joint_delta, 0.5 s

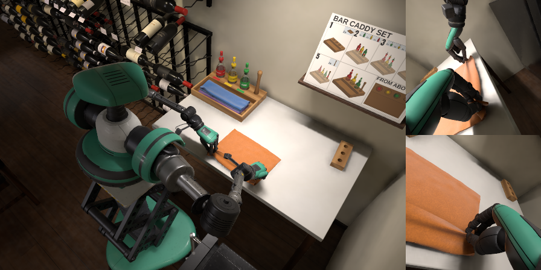R joints 63 109 -90 130 25 -32 76, 381 -430 31, 11 -1 -99, 97 -22 11, 0, tips 19 46 122, 25 57 126, 5 48 123, -10 43 56, -22 42 51. L joints 74 18 -93 99 77 -32 -13, 366 -189 35, 1 -27 -96, 0 96 -27, 0, tips 16 -37 125, 24 -49 125, 6 -46 125, -10 -43 56, -22 -41 51. Torso joints 237. Base. Camera -304 -698 1169, 49 41 -77, 63 -77 -1

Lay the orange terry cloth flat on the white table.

R519574458560430517548500t501530482i495479490m500487492r500499501l501500501 L511503499549441469582500t505458477i493518491m497519487r500500500l500500500 B500500500
